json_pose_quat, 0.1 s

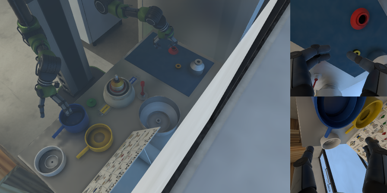R 397 -435 944, 54 -36 -76, 80 51 32, 126, tips 0 -75 146, 12 74 147, -12 74 147. L 548 262 888, 1 -1 -100, 83 56 1, 36, tips 0 27 130, 12 -26 131, -12 -26 131. Base. Camera 1004 -580 1844, -31 44 -85, 81 58 1
{"right": {"position": [0.397, -0.435, 0.944], "rotation": [0.343, 0.495, 0.798, -0.010], "gripper": 0.126, "thumb": [0.000, -0.075, 0.146], "index": [0.012, 0.074, 0.147], "middle": [-0.012, 0.074, 0.147]}, "left": {"position": [0.548, 0.262, 0.888], "rotation": [0.006, 0.468, 0.884, 0.000], "gripper": 0.036, "thumb": [0.000, 0.027, 0.130], "index": [0.012, -0.026, 0.131], "middle": [-0.012, -0.026, 0.131]}, "base": [0.000, 0.000, 0.000]}

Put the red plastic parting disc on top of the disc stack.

{"right": {"position": [0.396, -0.435, 0.944]}, "left": {"position": [0.558, 0.320, 0.862], "rotation": [0.002, 0.468, 0.884, 0.003], "thumb": [0.000, 0.028, 0.130]}}
